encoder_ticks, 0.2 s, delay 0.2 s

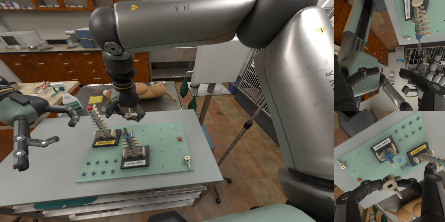R joints 129 4 -103 94 -70 34 122, 478 80 311, 7 11 -99, 47 87 13, 25, tips 0 -22 129, 23 84 143, 0 21 130, -23 78 145. L joints 143 66 -125 109 -75 71 -62, 387 240 369, -33 -69 -64, 90 -43 0, 38, tips 0 28 129, 23 -102 130, 0 -27 131, -23 -102 130. Torso joints 782. Base. Camera 137 -13 636, 73 -14 -67, -18 -98 0
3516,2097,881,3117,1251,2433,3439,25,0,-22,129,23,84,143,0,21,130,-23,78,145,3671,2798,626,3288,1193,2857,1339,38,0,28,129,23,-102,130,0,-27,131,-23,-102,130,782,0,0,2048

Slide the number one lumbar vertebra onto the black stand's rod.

3523,2057,885,3113,1265,2428,3557,10,0,-16,126,23,88,139,0,13,127,-23,78,145,3670,2797,628,3288,1196,2857,1343,38,0,28,129,23,-102,130,0,-27,131,-23,-102,130,782,0,0,2048
